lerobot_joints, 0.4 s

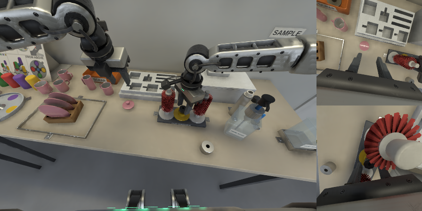R joints 95 34 -104 107 -89 78 -41, 414 -111 68, 0 0 -100, 92 39 0, 42. L joints 99 43 -88 115 -95 85 64, 444 126 187, 30 -8 -95, -16 -99 3, 44. Torso joints 416. Base. Head -1 50. Camera 117 -1 434, 64 -1 -76, -2 -100 0
{"right_j1.pos": 95.2, "right_j2.pos": 34.2, "right_j3.pos": -104.4, "right_j4.pos": 106.6, "right_j5.pos": -89.1, "right_j6.pos": 77.6, "right_j7.pos": -41.0, "right_grip.pos": 38, "left_j1.pos": 99.5, "left_j2.pos": 43.2, "left_j3.pos": -88.0, "left_j4.pos": 115.5, "left_j5.pos": -95.4, "left_j6.pos": 85.1, "left_j7.pos": 64.2, "left_grip.pos": 40, "t1.pos": 415.6, "forward.pos": 0.0, "left.pos": 0.0, "turn_left.pos": 0.0, "pan.pos": -1.0, "tilt.pos": 49.9}

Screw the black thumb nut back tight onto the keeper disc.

{"right_j1.pos": 94.7, "right_j2.pos": 34.2, "right_j3.pos": -103.8, "right_j4.pos": 106.6, "right_j5.pos": -89.5, "right_j6.pos": 78.0, "right_j7.pos": -44.8, "right_grip.pos": 26, "left_j1.pos": 99.4, "left_j2.pos": 43.2, "left_j3.pos": -88.0, "left_j4.pos": 115.5, "left_j5.pos": -95.5, "left_j6.pos": 85.0, "left_j7.pos": 64.2, "left_grip.pos": 40, "t1.pos": 415.7, "forward.pos": -0.1, "left.pos": -0.1, "turn_left.pos": 0.0, "pan.pos": -1.0, "tilt.pos": 49.9}
